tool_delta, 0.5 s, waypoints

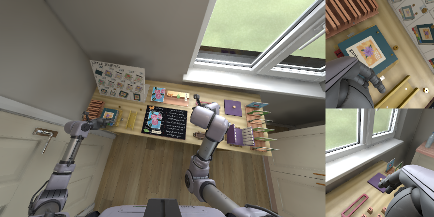R 235 571 237, -7 90 42, 98 0 17, 96, tips 15 -12 123, 26 105 124, 5 106 125, -16 106 122, -40 102 103. L -371 766 207, 86 49 14, 50 -77 -39, 24, tips 15 -20 124, 23 -73 126, 5 -43 74, -11 -40 66, -27 -38 59. Base. Camera 1722, 0 93 37, 100 0 0

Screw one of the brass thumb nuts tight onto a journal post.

R500500500500500500500 L531511563507462552489t500494500i500509499m500500500r500500499l500500500 B500500500
